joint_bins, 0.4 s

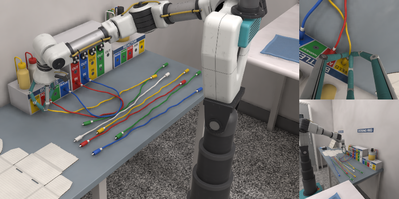R joints 71 5 -94 62 63 -72 -21, 707 36 824, 21 -4 -98, 11 99 -2, 2, tips 0 -6 200, 8 6 200, 2 6 195. Torso joints 427. Base. Camera -275 1092 1795, 37 -75 -55, -89 -46 3

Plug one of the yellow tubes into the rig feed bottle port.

127 131 128 138 125 126 135 3 128 122 131 136 132 132 121 132 132 128 128 128 128
